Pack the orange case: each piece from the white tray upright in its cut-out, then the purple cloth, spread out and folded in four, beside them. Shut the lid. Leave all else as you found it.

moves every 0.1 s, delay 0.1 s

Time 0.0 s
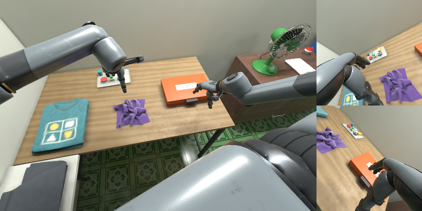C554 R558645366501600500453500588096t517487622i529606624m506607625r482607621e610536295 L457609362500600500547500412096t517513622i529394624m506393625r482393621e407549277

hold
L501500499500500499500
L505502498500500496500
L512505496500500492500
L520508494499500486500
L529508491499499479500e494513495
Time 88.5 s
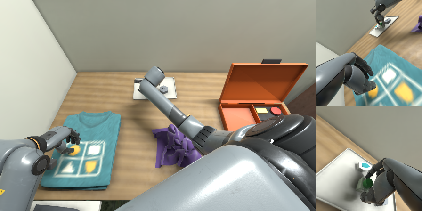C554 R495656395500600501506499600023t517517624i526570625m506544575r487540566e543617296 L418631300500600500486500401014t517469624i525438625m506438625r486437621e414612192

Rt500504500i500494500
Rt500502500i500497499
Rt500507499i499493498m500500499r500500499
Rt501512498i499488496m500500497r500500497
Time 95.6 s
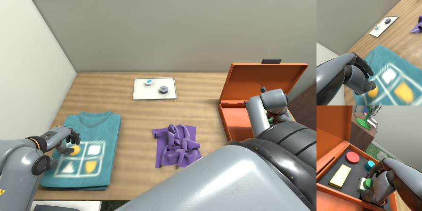C554 R640653336503600503599498483018t517521623i525565625m506545564r486543556e584613253 L418631300500600500486500401014t517469624i525438625m506438625r486437621e413612191

Rt500499500i500501500
R501500500t500499500i500501500
R502499500t500498500i500502500
R503496501t500498500i500502500
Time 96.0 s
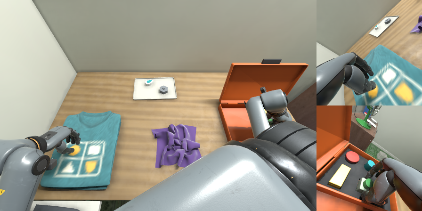C554 R640654335503600503598498483021t516519623i525567625m506545564r486543556e584613253 L418631300500600500486500401014t517469624i525438625m506438625r486437621e413612191

R502490500t500492500i501511500m500499504r500499504
R501483500t501488500i502515500m500500506r500499505
R495480501500498500500m500500506r500499505
R486480503500495500500t500496500m500500506r500499505
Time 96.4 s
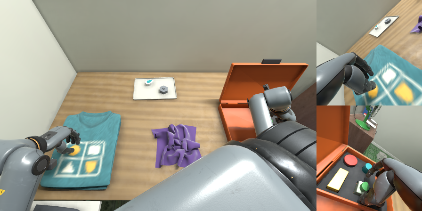C554 R641648336503600503599498483036t517509624i527580625m506544568r487542560e585613253 L418631300500600500486500401014t517469624i525438625m506438625r486437621e413612191

R470487506499491500500t500501500m500499505r500499505e499500492
R455495509500487500500r500499504e495502489
R448499510500485500500m500500502e492503489
R446500510500484500500e491503491
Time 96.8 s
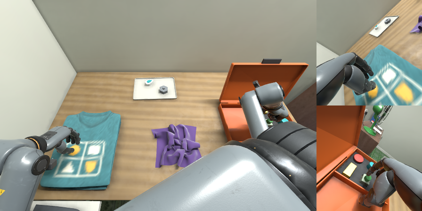C554 R626644338503600503600497499038t517508624i527583625m506544574r487540566e584613250 L418631300500600500486500401014t517469624i525438625m506438625r486437621e413612191

R447499510500484500500e493502494
R446500510499484501500e494502496
R447500510499485501500e495502499
R447500511500485501500e495503502
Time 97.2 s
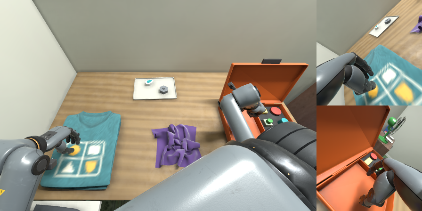C554 R605644342502600503598497520038t517509624i527583625m506544575r487540566e581614247 L418631300500600500486500401014t517469624i525438625m506438625r486437621e413612192

R447500512500484501500e496504505
R447499514500484501500e497504510
R448499518500484500500
R450499520500484500500
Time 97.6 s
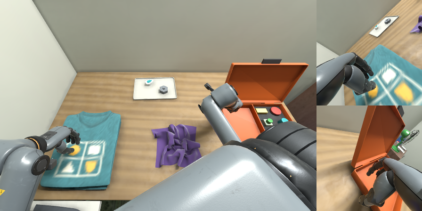C554 R582644347501600503591498542038t517509624i527583625m506544575r487540566e579615249 L418631300500600500486500401014t517469624i525438625m506438625r486437621e413612192

R452499523500484501500
R453498525500484501500e495504529
R454498528500484500500e495503532
R455499530500484500500e492503534
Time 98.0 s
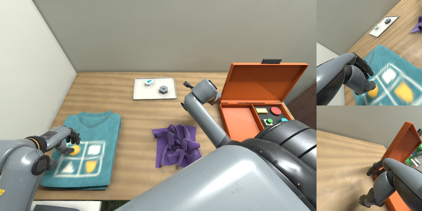C554 R559644358501600502576498565038t517509624i527583625m506544575r487540566e577618260 L418631300500600500486500401014t517469624i525438625m506438625r486437621e414612192

R456499531500484500500e489502534
R456498531500484501500e488500534
R456497532500484501500
R456498532500484500500
